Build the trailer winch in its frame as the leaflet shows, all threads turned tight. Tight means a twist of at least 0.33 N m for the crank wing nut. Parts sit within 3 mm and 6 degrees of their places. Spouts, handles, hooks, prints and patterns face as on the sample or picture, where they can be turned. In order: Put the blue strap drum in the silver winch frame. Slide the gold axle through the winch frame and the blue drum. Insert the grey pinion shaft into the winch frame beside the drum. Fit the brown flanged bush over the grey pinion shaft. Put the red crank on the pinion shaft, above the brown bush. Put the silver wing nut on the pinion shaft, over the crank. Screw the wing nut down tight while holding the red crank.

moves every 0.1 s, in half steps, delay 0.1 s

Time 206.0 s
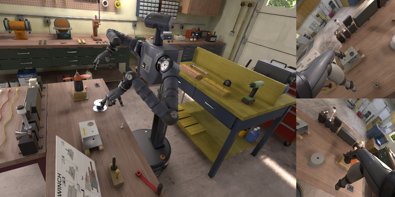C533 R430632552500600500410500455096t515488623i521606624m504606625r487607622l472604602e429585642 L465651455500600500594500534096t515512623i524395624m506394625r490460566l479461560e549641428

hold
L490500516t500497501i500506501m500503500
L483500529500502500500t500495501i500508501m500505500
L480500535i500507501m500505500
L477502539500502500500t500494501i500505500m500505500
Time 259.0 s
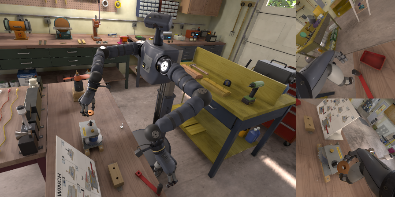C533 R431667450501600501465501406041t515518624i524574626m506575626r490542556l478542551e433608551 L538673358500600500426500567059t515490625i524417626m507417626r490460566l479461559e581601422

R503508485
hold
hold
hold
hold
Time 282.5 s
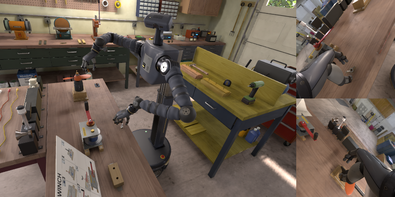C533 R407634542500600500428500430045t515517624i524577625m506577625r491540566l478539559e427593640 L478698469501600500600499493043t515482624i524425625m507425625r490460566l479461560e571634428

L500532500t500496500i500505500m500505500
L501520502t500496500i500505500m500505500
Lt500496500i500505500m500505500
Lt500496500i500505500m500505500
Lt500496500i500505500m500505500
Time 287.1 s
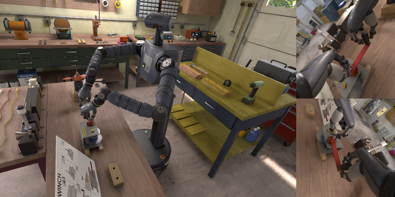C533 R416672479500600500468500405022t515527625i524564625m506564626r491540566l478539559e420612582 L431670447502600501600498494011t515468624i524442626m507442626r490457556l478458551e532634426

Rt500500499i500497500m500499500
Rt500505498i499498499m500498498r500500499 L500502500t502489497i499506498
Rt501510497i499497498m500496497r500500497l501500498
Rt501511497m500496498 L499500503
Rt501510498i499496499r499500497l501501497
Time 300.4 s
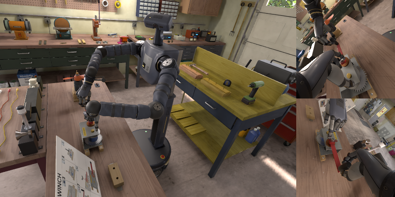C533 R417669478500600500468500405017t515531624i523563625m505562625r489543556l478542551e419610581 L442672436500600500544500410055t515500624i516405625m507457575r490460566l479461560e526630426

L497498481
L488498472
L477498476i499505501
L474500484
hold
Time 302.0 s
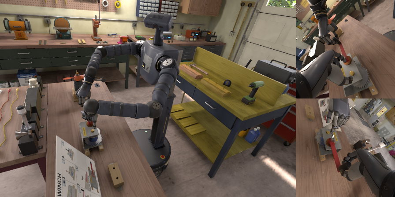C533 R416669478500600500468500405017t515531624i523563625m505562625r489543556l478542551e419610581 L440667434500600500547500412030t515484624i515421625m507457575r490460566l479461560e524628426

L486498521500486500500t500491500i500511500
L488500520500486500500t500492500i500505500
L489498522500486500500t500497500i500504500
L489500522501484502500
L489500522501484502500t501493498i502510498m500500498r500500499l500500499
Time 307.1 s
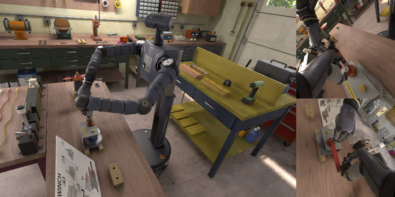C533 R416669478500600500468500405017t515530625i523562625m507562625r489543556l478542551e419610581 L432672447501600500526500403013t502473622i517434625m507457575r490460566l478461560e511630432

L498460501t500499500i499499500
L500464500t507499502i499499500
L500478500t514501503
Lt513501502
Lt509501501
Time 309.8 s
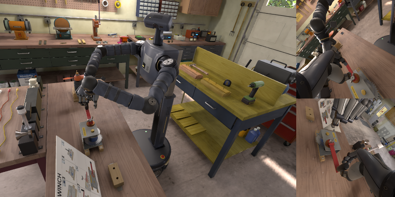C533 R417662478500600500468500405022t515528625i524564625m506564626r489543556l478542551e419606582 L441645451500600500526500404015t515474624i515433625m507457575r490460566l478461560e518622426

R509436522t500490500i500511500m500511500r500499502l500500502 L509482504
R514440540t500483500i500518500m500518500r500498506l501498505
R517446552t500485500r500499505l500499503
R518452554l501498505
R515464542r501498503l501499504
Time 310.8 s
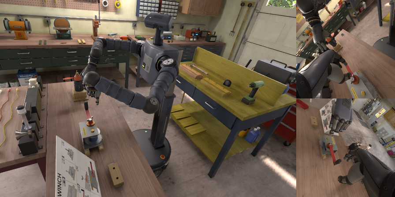C533 R422641492500600500468500405060t515509625i523584626m506584626r490539565l479539559e416595595 L443641452500600501526501404015t515474624i515433625m507457575r490460566l478461560e518622425

hold
R500500500500500500500
hold
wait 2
L499500498
hold
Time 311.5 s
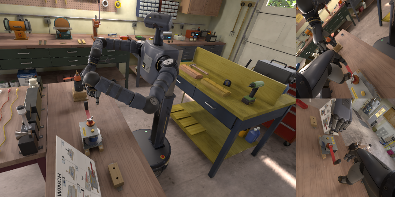C533 R421641492500600500467500406060t515509625i523584626m506584626r491540566l478539559e416596595 L443641452500600501526501404015t515474624i515433625m507457575r490460566l478461560e518622425

hold
hold
R495516485t500504500i500496500m500494500
R488536468
R481556454t500504500i500495500
R478568448t500504500i500497500
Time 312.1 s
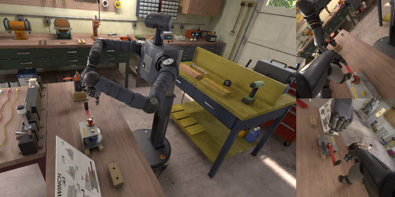C533 R420646488500600500467500405053t515512625i523581626m506579626r491540566l478539559e417599589 L443641452500600500526500403015t515474624i515433625m507457575r490460566l478461560e518621426

R482572455t500504500m500497499
R487570471t500502500m500500499
R494564483
R495556491m500501500
R498546496
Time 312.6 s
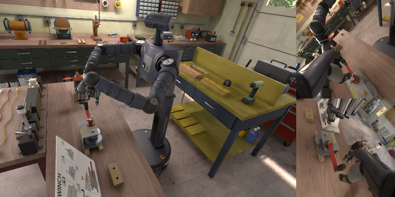C533 R416665479500600500467501405047t515516625i523578626m506578625r491540566l478539559e419609581 L443641452500600500526500404015t515474624i515433625m507457575r490460566l478461560e518621426

R499534498
R500518500
hold
hold
hold
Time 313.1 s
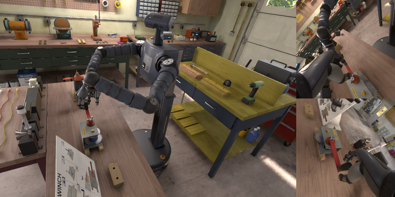C533 R416671478500600500467500405047t515516625i523578626m506578625r491540566l478539559e420611581 L443641452500600500526500404015t515474624i515433625m507457575r490460566l478461560e518621426

R501496502t500505500i500495500m500496500
R503496501m500495500
R503496501t500505500i500495500m500495500
Rt500505500i500494500m500495500
Rt500505500i500494500m500495500
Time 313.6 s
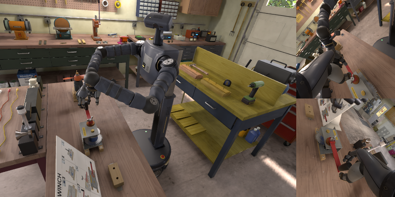C533 R416670478500600500467500405036t515521625i523572626m506572625r491540566l478539559e419611581 L443641452500600500526500404015t515474624i515433625m507457575r490460566l478461560e518621426

Rt500505500i500494500m500495500
Rt500505500i500494500m500495500
Rt500505500i500494500m500495500
Rt500506500i500494500m500495500
Rt500505500i500494500m500495500
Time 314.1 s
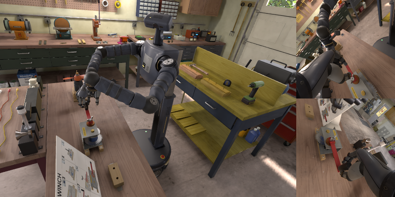C533 R416670478500600500467500405021t515528625i524563626m506564625r491540566l478539559e419611581 L443641452500600500526500404015t515474624i515433625m507457575r490460566l478461560e518621426

Rt500500499i500499499m500495500
Rt500505498i500496498m500499499
Rt500511497i499495498m500498498r499500498l501500498
Rt500512497i499494499r500500497
Rt501509498i499495499l501500497
Rm500497499r500500497
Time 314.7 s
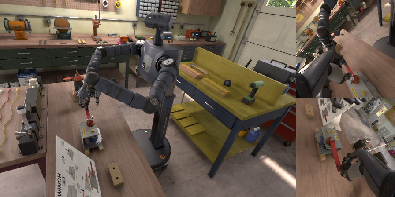C533 R416670478500600500467500406018t515530624i524562626m506563625r490540564l479539558e419611581 L443642452500600500526500404015t515474624i515433625m507457575r490460566l478461560e518621426

R501494497r500500497l500500498
R501490497t501509498l500500498
R501490497r500500497l500500498
R502494499t501510497i499494498m500496498l501501498
Rt501511497i499493498m500495498r500501497l501501498
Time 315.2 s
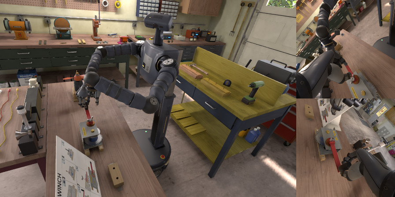C533 R416669478500600500467500405018t515530624i524563626m506563625r491540560l479539554e420611581 L443642452500600501526501404015t515474624i515433625m507457575r490460566l478461560e518621426

Rl500501498
hold
Rr499501499l500501499
hold
R504496498
R504494494r500501499l500501499
R504494491
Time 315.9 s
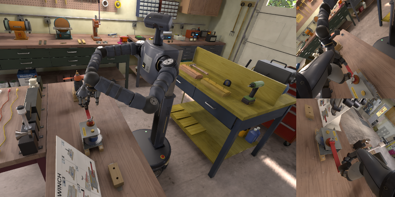C533 R416669478500600500467500406018t515530624i524562626m507563625r490541557l479541552e420610580 L443642452500600500526500404015t515474624i515433625m507457575r490460566l478461560e518621426

R506494490
R506496495
R504498498
R500500504
R499500507
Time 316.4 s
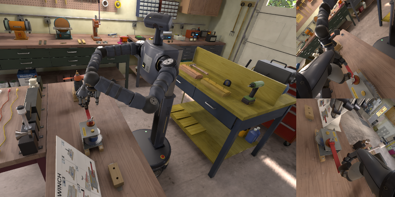C533 R416668477500600500467500406018t514529624i524561626m506563625r490542556l478542551e420610580 L443642452500600500526500403015t515474624i515433625m507457575r490460566l478461560e518621426

R498502505t503512497r500501499
R498502505
hold
hold
hold
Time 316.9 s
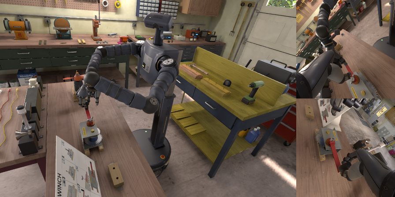C533 R416669478500600500467500405018t516529624i524562626m506563625r490543556l478542551e419611581 L443642452500600501526501404015t515474624i515433625m507457575r490460566l478461560e518621426

Rt501506499i499497499m500498499
R500494500t500501500i500500501m500499500
R500476500t500498500i500501500m500501500
R501454502t500497500i500502500m500503500
R502438504t500497499i500504499m500504499
R504432507t500493500i500510500m500508500r500499502l500499501
R507434523t500486500i500517500m500515501r500498506l501498505
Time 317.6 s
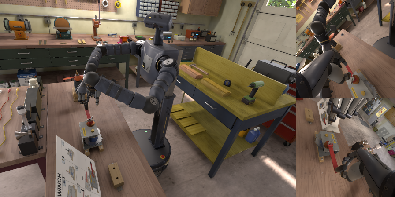C533 R416659478500600500467500406026t515526624i524566626m507567625r490543556l478542551e418604582 L443641452500600500526500404015t515474624i515433625m507457575r490460566l478461560e518621426

R514438540t500485500i499517500m500516501r500499504l500499503
R517446552r500497504l500498505
R518452554r500499505l500499504
R515464542
R509476527
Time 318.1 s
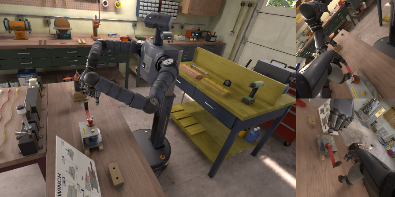C533 R420643490500600500467500406059t515510624i523584626m507584626r490540563l478539558e417597594 L443641452500600501526501404015t515474624i515433625m507457575r490460566l478461560e518622426

R505490511r500500502l500500501
hold
R500500500
Rl501500501
hold
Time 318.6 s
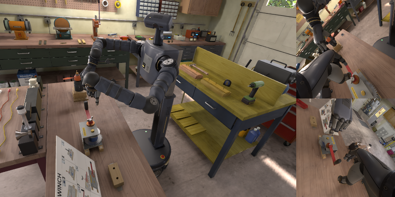C533 R421642492500600500467500406060t515509624i523584626m507584626r490540566l478539559e416596595 L443642452500600501526501404015t515474624i515433625m507457575r490460566l478461560e518621426

hold
hold
hold
hold
hold
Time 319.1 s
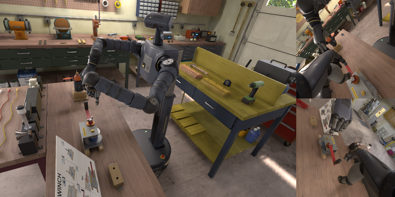C533 R421642492500600500467500406060t515509624i523584626m507584626r490540566l479539560e416596595 L443642452500600500526500404015t515474624i515433625m507457575r490460566l478461560e518621426

hold
hold
hold
hold
hold
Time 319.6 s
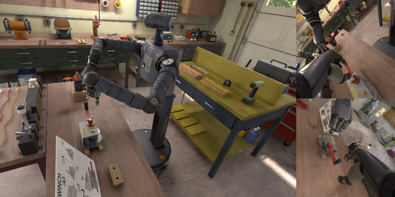C533 R421642492500600500467500406060t515509624i523584626m507584626r490540566l479539560e416596595 L443641452500600500526500404015t515474624i515433625m507457575r490460566l478461560e518621426

done
